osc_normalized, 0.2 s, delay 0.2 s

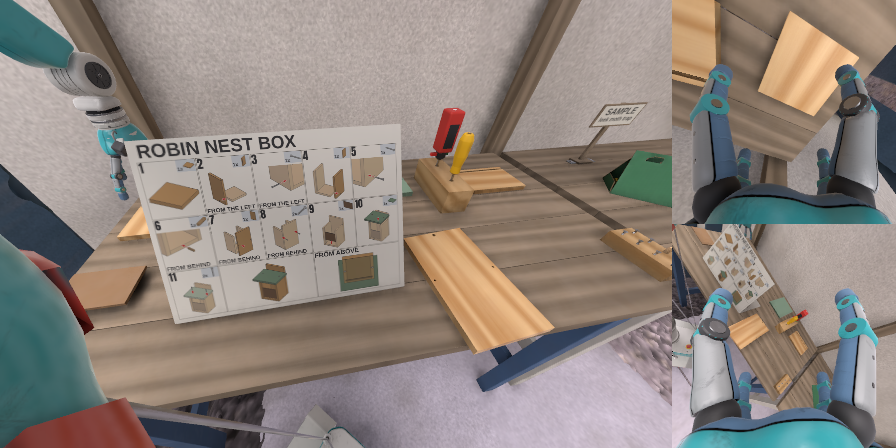R 398 -326 1435, 27 85 -46, 94 -34 -6, 126, tips 0 -73 123, 72 0 123, 0 72 123, -72 0 123. L 274 702 957, 0 0 -100, -90 -44 0, 126, tips 0 73 123, 73 0 123, 0 -73 123, -73 0 123. Base. Head 35 42. Camera 144 48 1244, 61 43 -67, 57 -82 0

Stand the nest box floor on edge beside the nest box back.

[0.000, 0.000, 0.000, 0.000, 0.000, 0.000, -1.00, 0.000, 0.000, 0.000, 0.000, 0.000, 0.000, 0.000, 0.000, 0.000, 0.000, 0.000, 0.000, -0.018, 0.029, -0.081, -0.003, 0.002, 0.160, -1.00, 0.000, 0.000, 0.000, 0.000, 0.000, 0.000, 0.000, 0.000, 0.000, 0.000, 0.000, 0.000, 0.000, 0.000, 0.000, 0.000, 0.000]
